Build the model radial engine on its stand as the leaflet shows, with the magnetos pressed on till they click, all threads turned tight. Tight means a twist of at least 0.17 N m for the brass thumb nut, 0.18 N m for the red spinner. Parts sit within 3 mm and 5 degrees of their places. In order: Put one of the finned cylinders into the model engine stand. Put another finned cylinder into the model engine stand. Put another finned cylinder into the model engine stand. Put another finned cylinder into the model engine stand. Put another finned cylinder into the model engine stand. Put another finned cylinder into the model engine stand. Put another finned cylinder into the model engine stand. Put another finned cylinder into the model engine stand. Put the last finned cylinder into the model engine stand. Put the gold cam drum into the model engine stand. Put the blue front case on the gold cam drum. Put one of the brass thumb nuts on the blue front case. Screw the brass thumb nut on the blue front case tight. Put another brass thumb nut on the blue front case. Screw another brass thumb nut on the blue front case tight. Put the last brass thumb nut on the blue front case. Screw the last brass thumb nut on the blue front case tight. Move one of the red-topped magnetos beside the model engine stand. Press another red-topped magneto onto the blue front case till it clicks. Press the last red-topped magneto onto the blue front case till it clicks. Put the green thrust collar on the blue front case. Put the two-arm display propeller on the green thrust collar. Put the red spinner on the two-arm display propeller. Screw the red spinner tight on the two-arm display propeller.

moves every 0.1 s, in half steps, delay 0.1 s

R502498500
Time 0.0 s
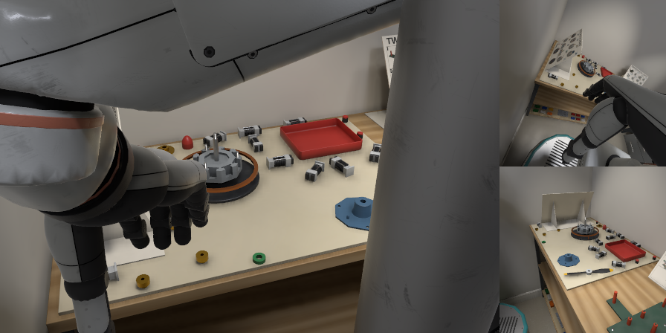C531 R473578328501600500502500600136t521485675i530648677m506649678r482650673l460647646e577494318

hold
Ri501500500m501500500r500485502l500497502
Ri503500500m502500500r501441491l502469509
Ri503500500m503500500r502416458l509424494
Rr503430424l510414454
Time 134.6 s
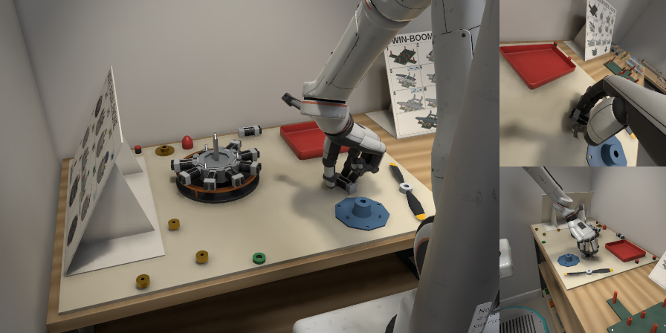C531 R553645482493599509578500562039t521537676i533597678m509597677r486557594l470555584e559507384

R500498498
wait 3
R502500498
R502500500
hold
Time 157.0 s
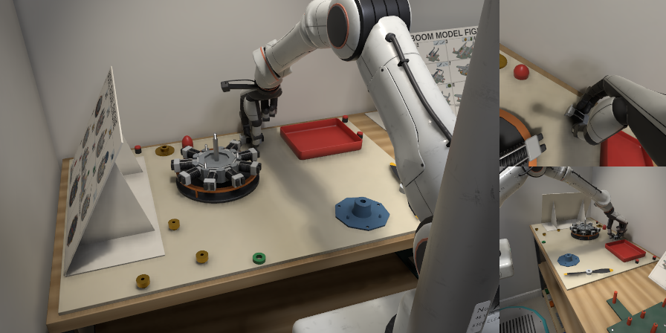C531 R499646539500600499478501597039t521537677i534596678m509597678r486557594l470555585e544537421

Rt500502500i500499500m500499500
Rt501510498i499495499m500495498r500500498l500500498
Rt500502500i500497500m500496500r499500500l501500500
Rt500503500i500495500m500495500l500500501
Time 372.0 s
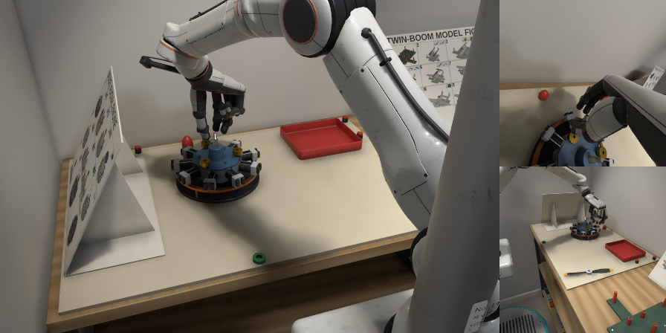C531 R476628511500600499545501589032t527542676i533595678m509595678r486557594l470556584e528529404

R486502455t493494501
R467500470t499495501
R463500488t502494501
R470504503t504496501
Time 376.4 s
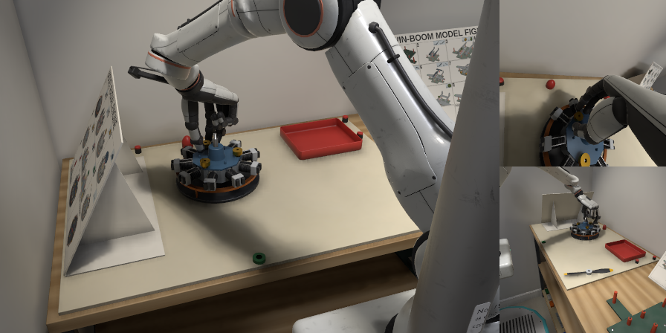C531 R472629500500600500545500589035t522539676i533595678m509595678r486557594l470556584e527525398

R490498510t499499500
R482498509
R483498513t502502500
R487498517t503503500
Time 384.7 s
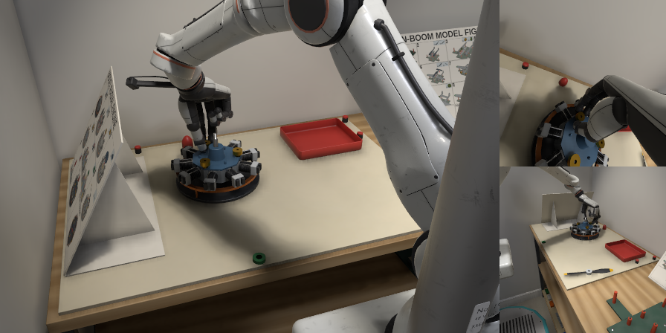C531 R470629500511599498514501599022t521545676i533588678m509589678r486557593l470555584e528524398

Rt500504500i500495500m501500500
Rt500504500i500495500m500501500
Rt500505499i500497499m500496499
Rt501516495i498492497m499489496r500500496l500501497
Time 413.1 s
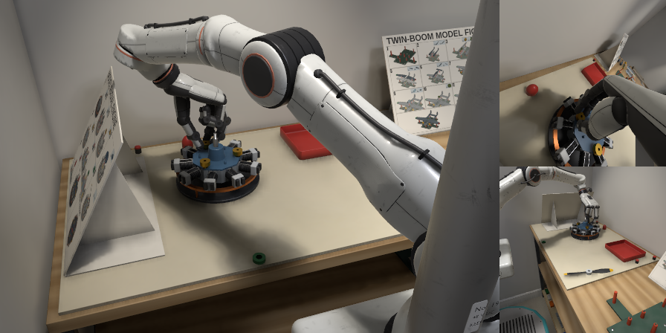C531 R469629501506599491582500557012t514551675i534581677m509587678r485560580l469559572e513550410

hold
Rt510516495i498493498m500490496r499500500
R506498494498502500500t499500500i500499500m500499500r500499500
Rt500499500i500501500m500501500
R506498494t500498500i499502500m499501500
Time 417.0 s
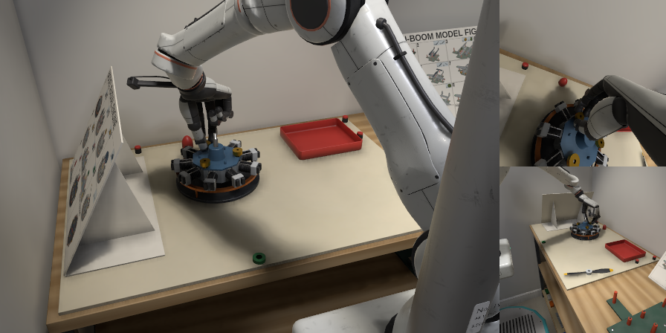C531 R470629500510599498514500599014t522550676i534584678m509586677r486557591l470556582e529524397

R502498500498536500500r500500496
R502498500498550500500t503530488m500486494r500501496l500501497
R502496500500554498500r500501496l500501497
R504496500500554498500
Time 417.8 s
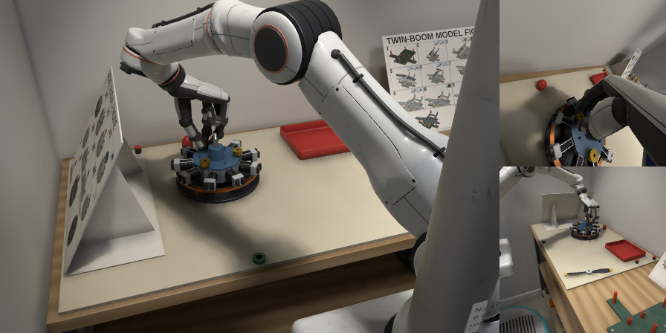C531 R469629501507599493570500571010t514552675i535579677m509586678r486558582l469558574e517541406

R506498496498522500500t516528489m499481491r500502498l500501499
hold
Rt519528490r500502499
hold
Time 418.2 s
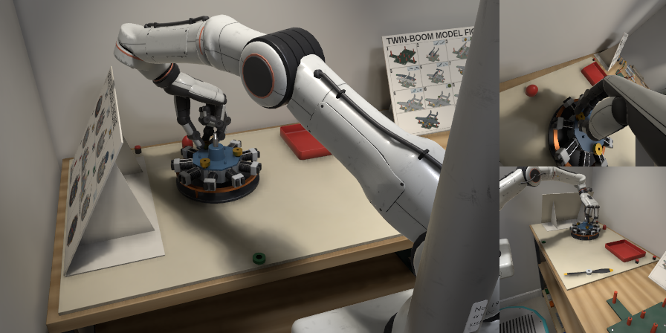C531 R469629501506599491582501557009t512553674i535578677m509588678r486560580l469559573e513550410

Rt510514496i498494498m499490496
Rt499500500i500499500m500499500r500499500
Rt500499500i500501500m500501500
Rt500498500i500502500m500501500
Rt501498500i499503500m500501500
Rt501497500i499503500m500502500
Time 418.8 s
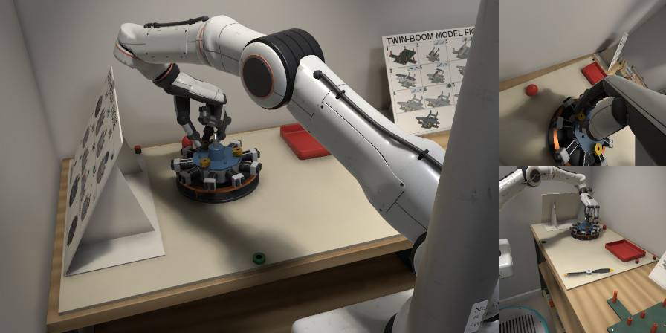C531 R469629501506599491582501557013t511551674i536580677m509590679r486560580l469560573e513551410

Rt504492501i501511500m500506499r500499505l501497503
Rt507492502i500513501m500506499l500498504
Rt507494501i499512500m500503499r500496506l501497508
Rt505497501i497504501m500498500r500499508l500499505
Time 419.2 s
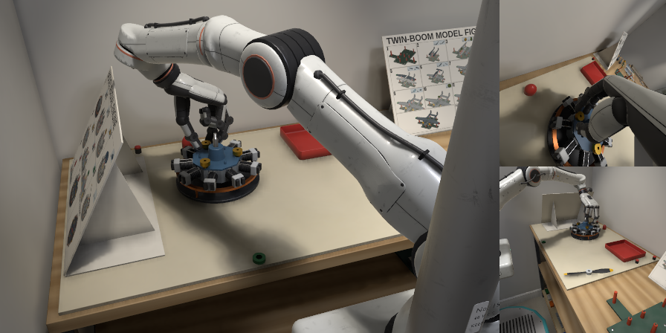C531 R469629500506599490583501556028t515544675i536590677m509595678r486559584l469557575e513551410

Rt503498500i498499500
Rm500497500r500501505l501500502
Rt501500500r500500503l501500502
Rl501500502
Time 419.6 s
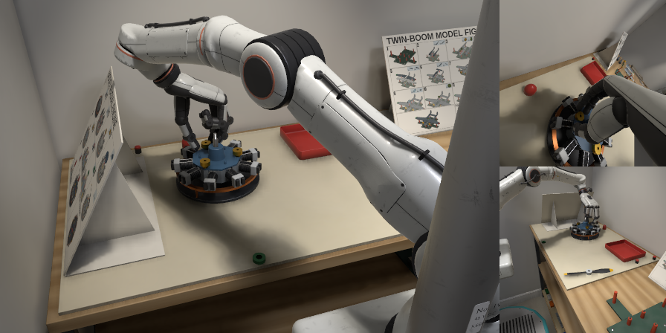C531 R469629500506599490583501556032t520540676i534593678m509593678r486557591l469556581e513551410

Rl500500503
hold
R502498498
R502500498
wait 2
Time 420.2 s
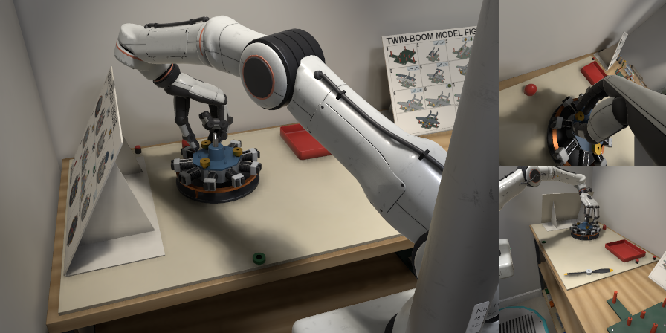C531 R469629500506599490583500556031t521541676i534593678m509593678r486557593l469556584e513551410

hold
R502478498
R502458498
R502448498
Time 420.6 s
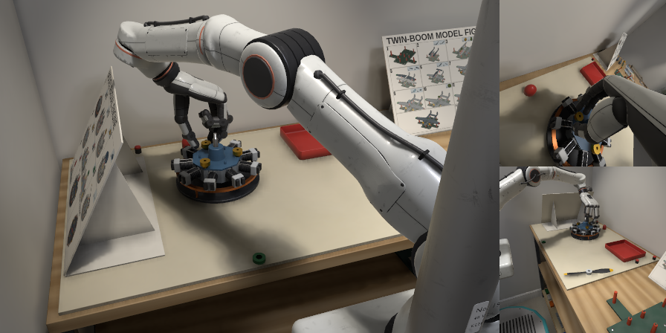C531 R469626501506599491583500556031t521541676i534593678m509593678r486557593l469556584e513551410

R504458498
R504474500
R504492498
hold
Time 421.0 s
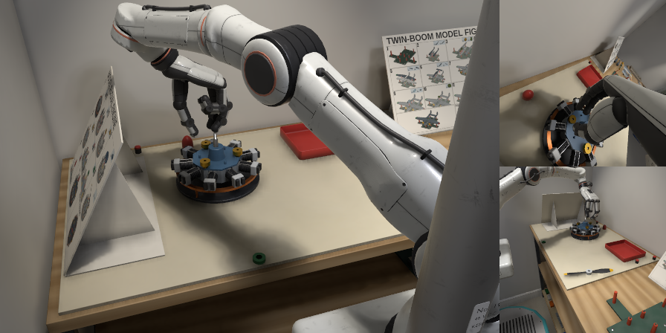C531 R469619501506599491583501556031t521541676i534593678m509593678r486557593l469556584e514549410

R502498498
hold
Rt500494502i499508503m500495497
Rt500477504i496525504m499478480
Rt501463503i495542502m499468453
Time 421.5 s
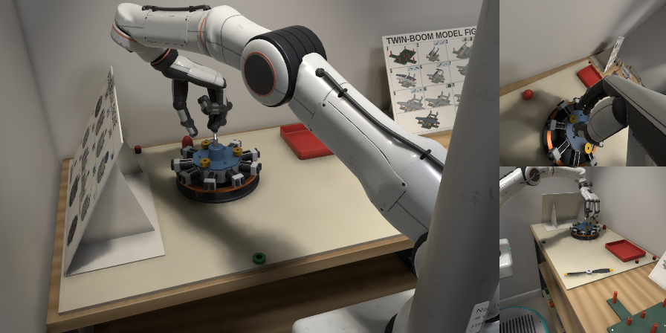C531 R469619501506599490583500556035t520537677i533598680m509589676r486557593l469556584e514550410

Rt501453497i493543496m500476443
Rt501465495i492529494m501491456
Ri493513496
Rm501500493
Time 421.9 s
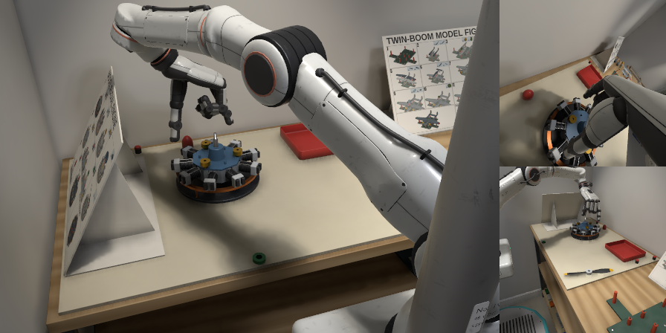C531 R469619501506599490583500556094t522487676i524646677m508560613r486557593l469556584e514550410

Rm500502494
Rm500502495
Rt500509501i500496501
Rt500515502i500491502
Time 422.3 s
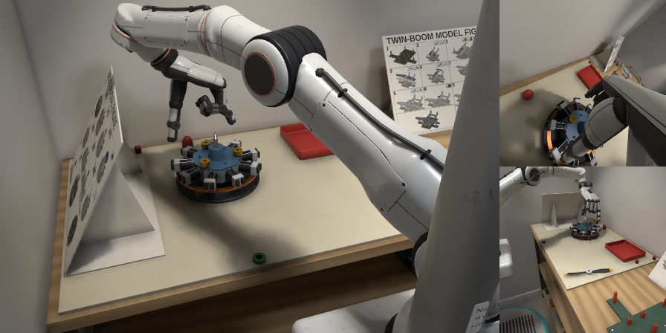C531 R469619501506599490583500556099t522484675i522648676m508562606r486557593l469556584e514550410

Rt500515501i500489501
Rt500512500i500487500
Rt500511500i500489500
Rt500512500i500488500
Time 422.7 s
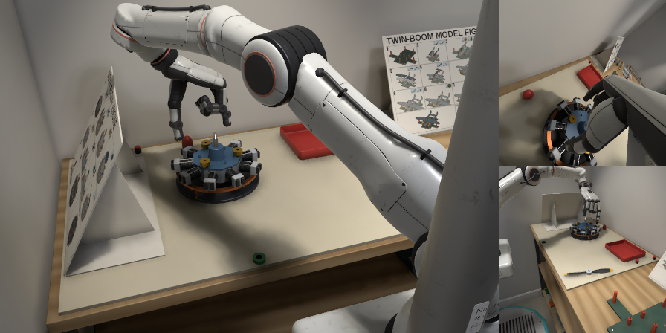C531 R469619501506599490583500556073t522503677i522632678m508562605r486557593l469556584e514550410

Rt500513500i500487500
Rt500511500i500488500
Rt500509500i500488500
Rt500509500i500488500
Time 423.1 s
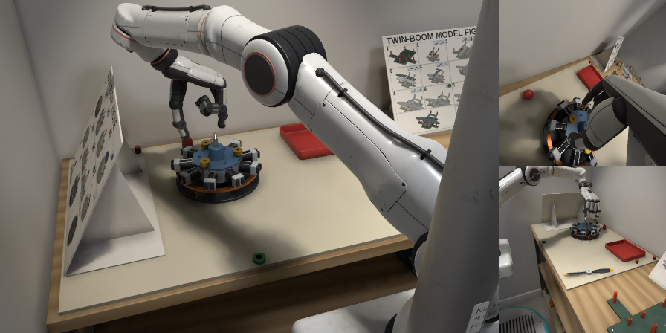C531 R469619501506599490583501556050t522518677i522617678m508562605r486557593l469556584e514550410

Rt500509500i500488500
Rt500509500i500488500
Rt500509500i500488500
Rt500510500i500488500
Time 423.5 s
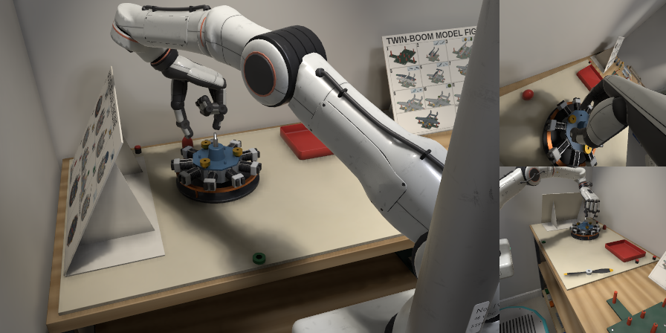C531 R469619501506599490583501556032t522529677i522602678m509562605r486557593l469556584e514550410

Rt500511500i500489500
Rt499511500i499494500
Rt500502499i500496499
Rt500511497i501487497m500500497r500501498l501500498
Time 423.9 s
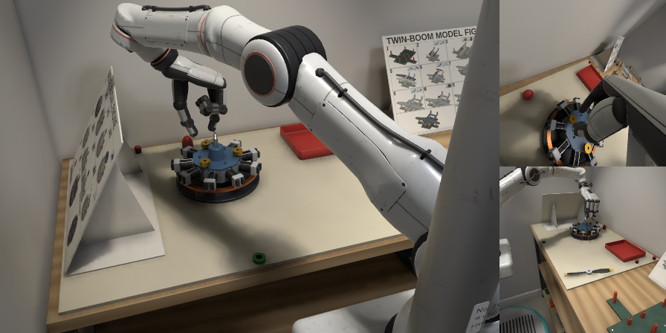C531 R469619501506599490583500556013t521541677i522590678m509562605r486557593l469556584e514550410

Rt500502500i500499500m500500501r500500501l501500500
Rt500506499i500495499m500500499r500500499l501500499
Rt500497501i499507501m500500502r500500501l500499501
Ri499504501
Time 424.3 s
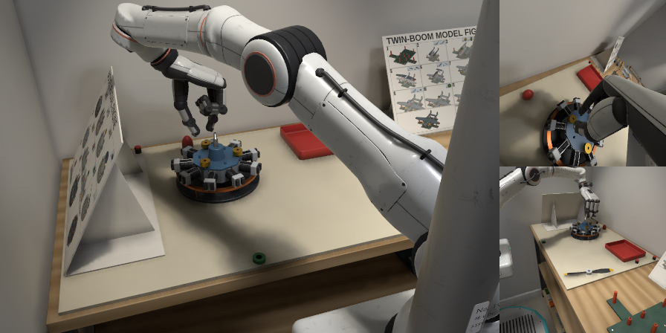C531 R469619501506599490583500556005t521546676i522584677m509562604r486557593l470556584e514550410

Rl500500501
Ri500502501
Rm499500500
R500498500502498500500
R496500502502488500500
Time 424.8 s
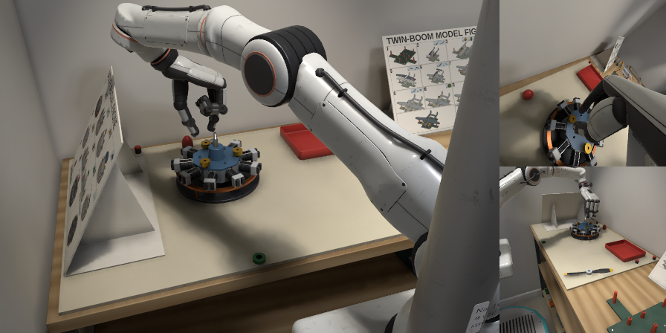C531 R469619501506599491583500556010t521544676i522589678m508562606r486557594l470556585e514550410

R490502506502478502500
R486504509504468502500
R483504511504460502500
R477504513504454504500
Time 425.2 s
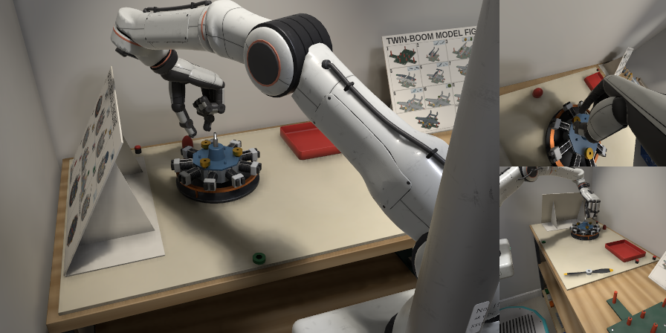C531 R466621503507600493570500571011t521544676i522589679m508562606r486557594l470556585e515545408

R475504515506450506500i501501499
R475506515506448506500
R475506515504448506500i500501500m499500500
R475506517502448504500
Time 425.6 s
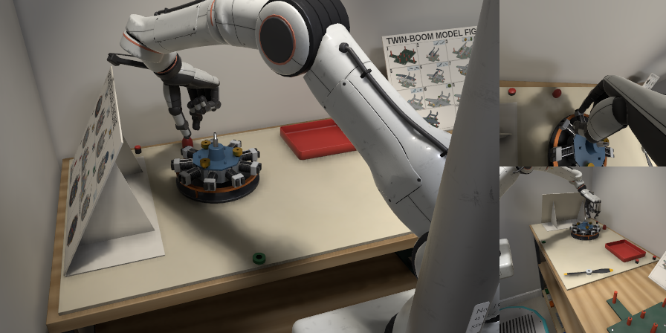C531 R461623506506600497539500592011t521544676i524589678m508562606r486557594l470556585e519536404

R475506519502448504500
R475506519504448502500m499500500
R475506517504448500500i501500500
R475506517502448500500m499500500
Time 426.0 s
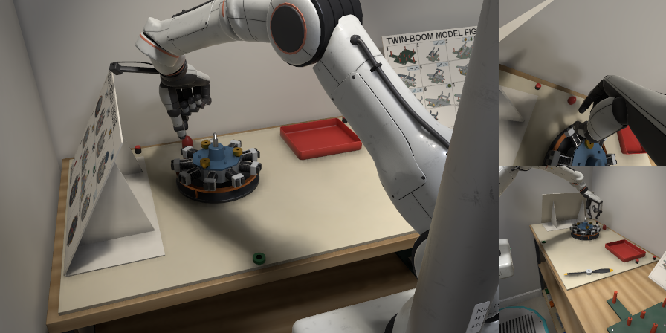C531 R454625511507600500499500600011t521544676i523589678m507562606r486557594l470556585e523533403

R475506519502448498500i501500500m499500500
R475506519504448496500i501500500
R473508517504450496500m499500499
R475506517506448494500i501501500m499500499
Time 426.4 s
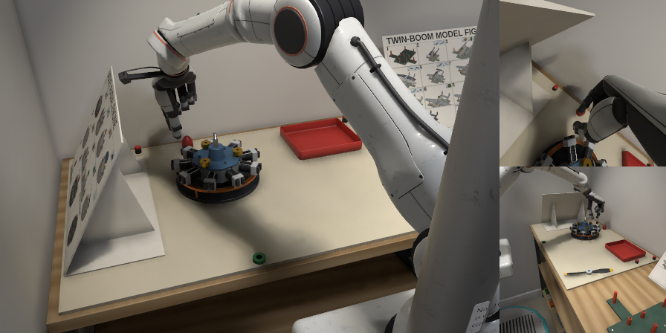C531 R448627515510599504461500592011t521544676i525589678m506562606r486557594l470556585e524534406

R475506517508450494500
R475506515508450494500m499499500
R475508515510448492500i500501500
R475508515514450493500m499500500
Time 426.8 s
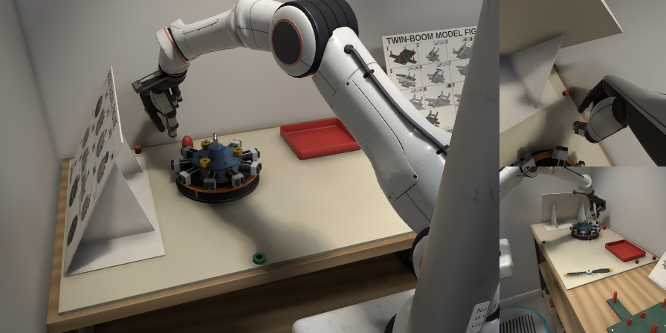C531 R442629519513598514429500570011t521544676i526589678m505562606r486557594l470556585e524539411

R477508513514452493500i501501500m499500500
R479508513516452493500m499500500
R479508513518452495500m498500500
R481506511518454497500
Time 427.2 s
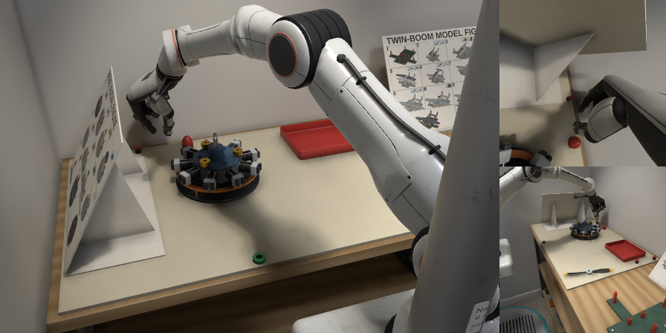C531 R436631522512595530408499539011t521544676i528589678m504562606r486557594l470556585e523545414

R483506511516458499500i501500500
R488506509514464499500
R490506508512470501500m498500499
R492502506510476502500i500501500
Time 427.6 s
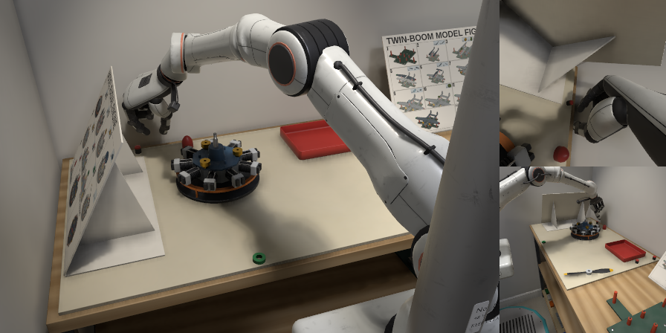C531 R432633525503590543400499510011t521544676i529589678m503562606r486557594l470556585e523549417

R494502506508480502500i501501500
R496500504506486500500m498499500
R500500502504492500500
hold
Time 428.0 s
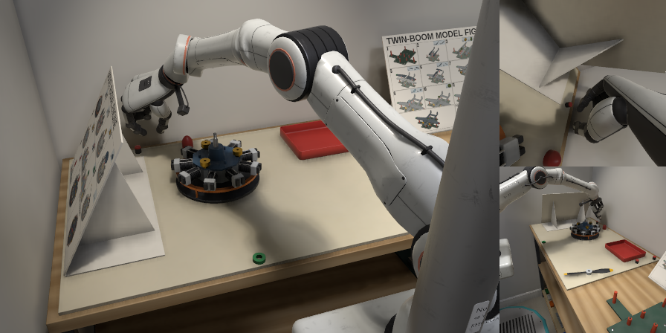C531 R429634527497588548400498497010t521544676i530589678m502562606r486557594l470556585e523552419

R504498498500498502500i500501500
R502498498r499500500
hold
hold
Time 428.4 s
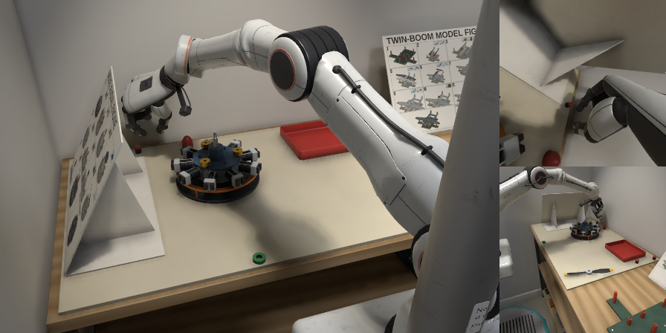C531 R429634527495587548400497495010t521544676i531589678m501562606r486557594l470556585e523552420

Rm499500500
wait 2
R486506497500496500500
R468516497500490500500
R456526494502488500500
R458530496502488500500
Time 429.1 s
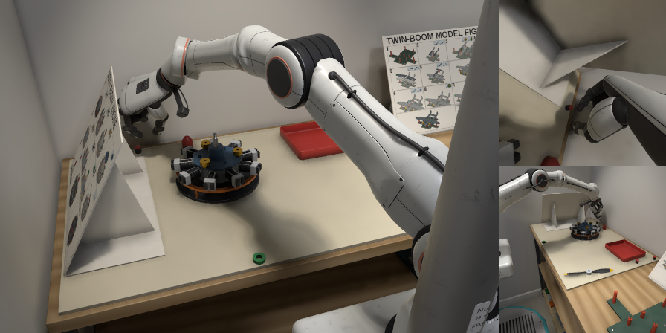C531 R426636527494588548400497492010t521544676i531589678m501562606r485557594l470556585e522557421

R470532497502492500500r499500500
R484534497502496502500
R494526498
R500518498
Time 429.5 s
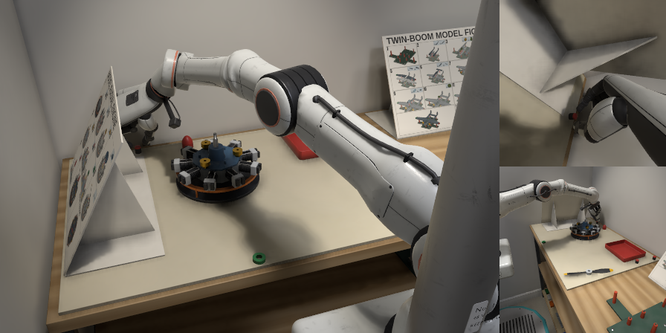C531 R418644526491587548401498485010t521544676i531589678m501561606r484557594l469556585e518569423

R502508498
hold
Ri499501501
Ri498501501
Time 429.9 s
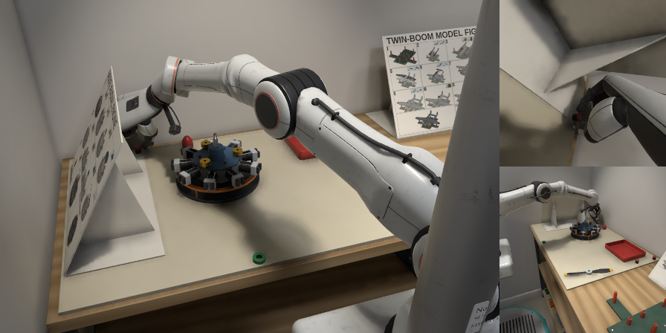C531 R418646526490587548401497485010t521544676i531589678m501561606r484557594l469556585e518570423

Ri496501500
Ri496501500
Rt500501501i496502500m500501500
Rt500504500i499500500
Ri501500500
Rt500505500
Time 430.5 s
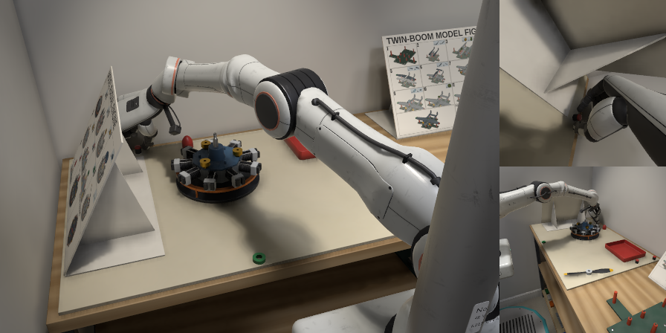C531 R418646526490587548401497485010t521545677i529590678m501561605r484557594l469556585e518570423

Rt500504500
Rt500504500i499500500
Rt500504500i499505500
Rt500504500r501500500
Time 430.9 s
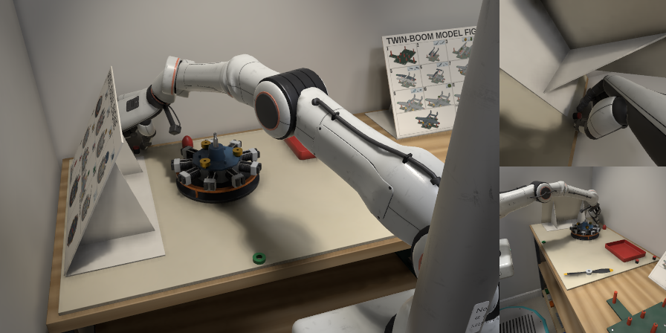C531 R418646526490587548401497485004t522550677i530590678m501561605r484557594l469556585e518570423

Rt500504500i499506500
Rt500504500i499506500
Rt499504500i499506500
Rt499504500i499506500
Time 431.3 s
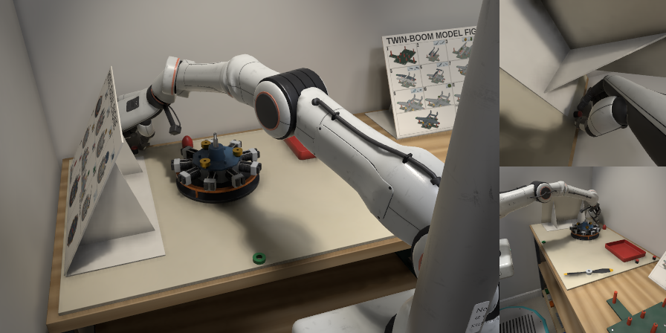C531 R418646526490587548401497485002t522555677i530595678m501562605r485557594l469556585e518570423

Rt499504500i499506500
Rt501501499i500501500r500500499l501500499
Rt501504497i501495499m500500496r500500496l501500497
Rt501508496i501489498m500499495l501500496
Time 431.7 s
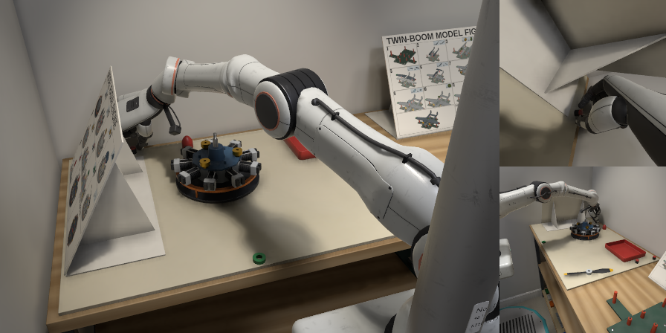C531 R418646526490587548401497485001t521559676i530602678m501562605r485557594l470556585e518570423

Rm500499495r499500496l501501496
Rt500504499i498496499m501499495r500501496l501501496
Rt501503499i497497499m503499495r500501496
R506488500t501504499i496497499m503500495r500501496l501501497
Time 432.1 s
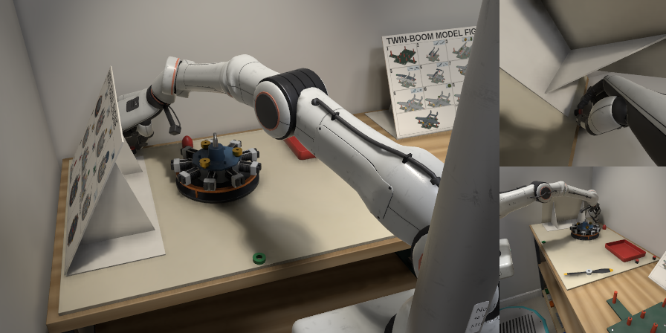C531 R418646526490587548401497485000t521562674i531596677m502561599r485558588l470557580e518570423

R508478500m503500495r500501496l500501497
R512466501i497495499m503500496r500501496l500501497
R514458501m502501496r500501496l500501497
R520448501500498500500t501505498m502501497r500501497l500501497
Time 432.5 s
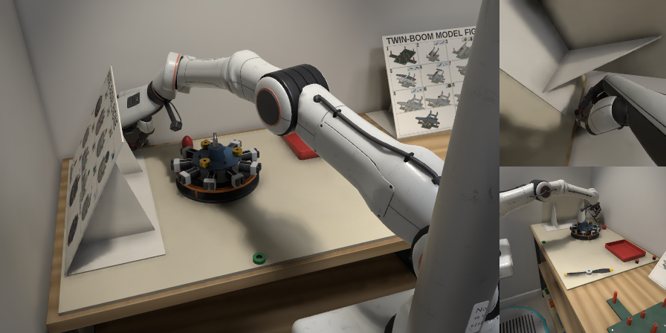C531 R419643526490587548401497485000t521562674i526597677m506561593r485558583l469558576e518567423

R526446499500494500500m501502498r500502497
R538452492498486500500i499494499m501502498
R551466484498476500500t500505498m501502499r500502499
R559490479500468500500
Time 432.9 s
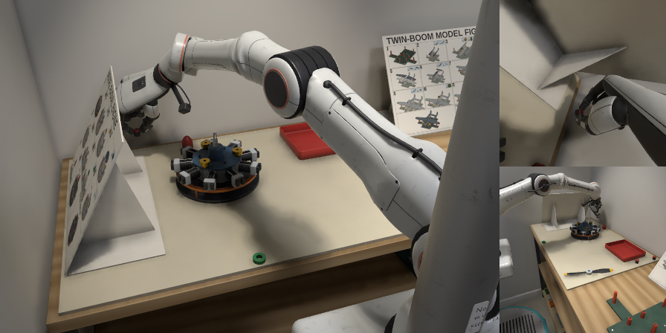C531 R424632526488587548402497480000t521562674i524597677m508563590r486560580l468559573e522559422

R559514473500464500500t499506498i500493499
R555530471498464500500
R551540472498466500500m501500500
R537546480498476500500
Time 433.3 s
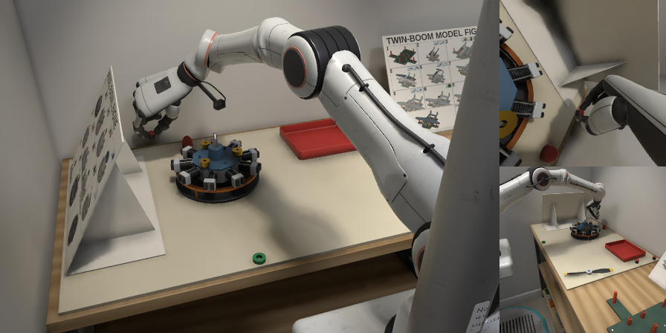C531 R435634521475586544410497456000t520562674i523596677m509564589r486561580l468559573e529553424

R521548489498486498500t500507498i501493498
R510542494
R506530496498498500500t500507498
R504512498
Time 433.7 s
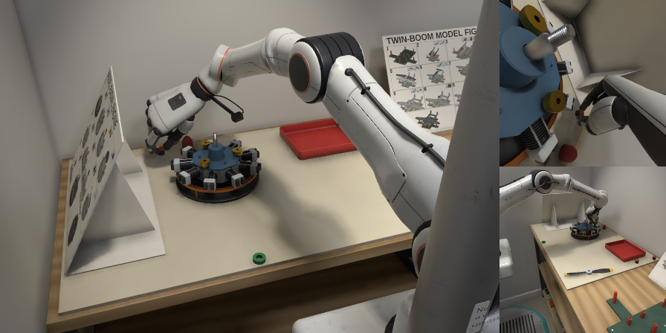C531 R440644518470586540417497445000t519562675i523596677m509564589r486561580l468559573e531557426

hold
hold
R502500498
R502502498t499507498i500493499
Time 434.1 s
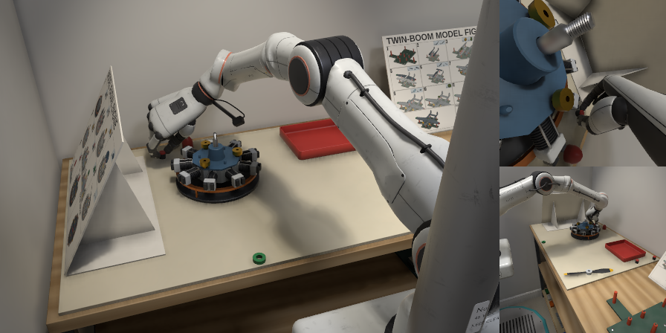C531 R440646518469586540417496444000t518562675i523596677m510564589r486561580l468559573e531558427

R502504498
R502502498
R502500498i501491498
hold
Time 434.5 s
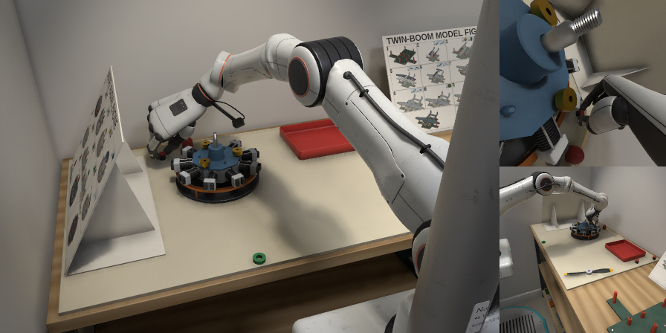C531 R440647518470587540417496444000t516563675i523596677m510564589r486561580l468559573e531558427

Rt502508497
hold
Rt501494501i499503500
Rt502494501
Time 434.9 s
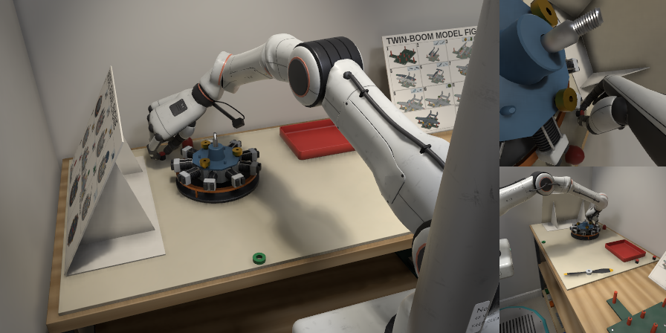C531 R440647518470587540417496444000t516563675i523596677m510564589r486561580l468559573e531558427

Rt503494501
Rt501494501i501503500
Rt500494500i502504500
Rt499495500i502504500
